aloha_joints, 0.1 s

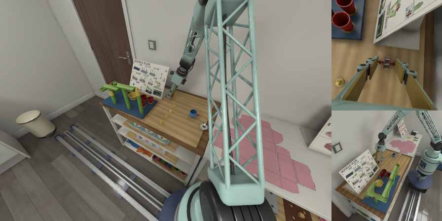R joints 18 40 102 34 31 -86, 859 -164 65, 27 22 -94, 63 -78 0, 58. Torso joints 31. Base. Head -20 43. Camera 58 181 666, 69 -25 -68, -34 -94 0
[0.312, 0.699, 1.787, 0.601, 0.537, -1.497, 0.33, 0.031, 0.000, 0.000, 0.000, -0.348, 0.752]

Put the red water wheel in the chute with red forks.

[0.293, 0.649, 1.801, 0.560, 0.537, -1.369, 0.31, 0.031, 0.000, 0.000, 0.000, -0.349, 0.752]
